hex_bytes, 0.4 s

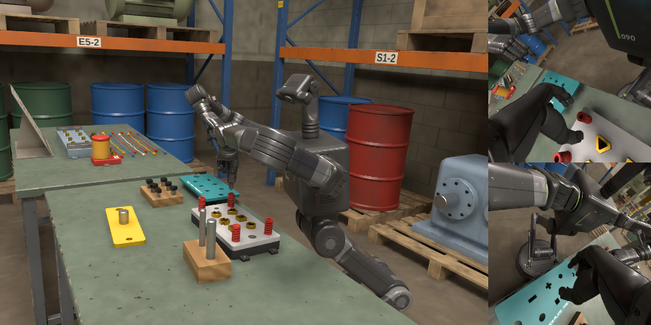R -92 383 1618, 0 100 0, 85 0 -53, 27, tips 15 17 124, 16 76 126, 6 43 74, -10 40 66, -21 39 60. L -22 452 1350, 0 100 0, 0 0 -100, 58, tips 16 -5 125, 24 -78 126, 6 -79 126, -10 -41 66, -21 -39 60. Base. Camera 589, 1 27 96, 100 -5 0

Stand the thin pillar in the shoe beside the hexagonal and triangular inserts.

8068017FF800800800B6F800800800800800800800800800800800800800800800757AF25368017F67A29E87FE78E8047FF81680180081F801800800800800800800800800800
